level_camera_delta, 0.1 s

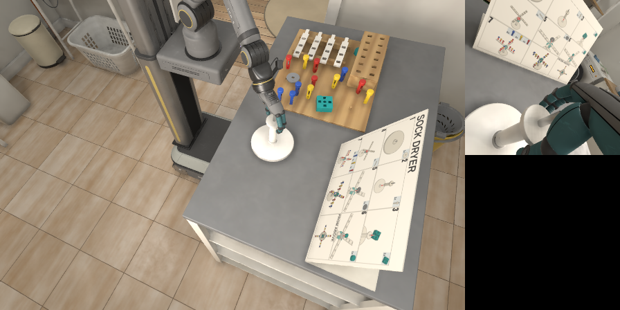R 79 732 536, -1 100 0, 44 1 -90, 61, tips 12 2 104, 18 76 105, 4 77 105. Base. Camera 1717, -6 87 49, 100 7 0

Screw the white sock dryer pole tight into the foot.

R500497498500454499501t500499500i500501500m500501500 B500500500
